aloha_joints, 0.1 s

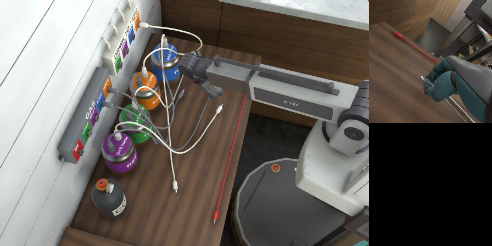R joints -1 74 137 -14 -102 168, 568 -57 828, 14 -10 -98, -95 -28 -11, 12, tips 15 34 121, 23 62 122, 6 60 122, -8 29 65, -17 32 56. Torso joints 709. Base. Camera 194 771 2155, 26 -42 -87, -85 -53 0
[-0.014, 1.286, 0.137, -0.253, -1.776, 2.932, 0.12, 0.015, 0.034, 0.121, 0.023, 0.062, 0.122, 0.006, 0.060, 0.122, -0.008, 0.029, 0.065, -0.017, 0.032, 0.056, 0.709, 0.000, 0.000, 0.000]

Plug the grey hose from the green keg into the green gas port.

[-0.072, 1.378, 0.090, -0.279, -1.761, 2.819, 0.00, 0.016, 0.054, 0.113, 0.022, 0.053, 0.120, 0.005, 0.048, 0.117, -0.008, 0.029, 0.063, -0.016, 0.031, 0.058, 0.709, 0.000, 0.000, 0.000]
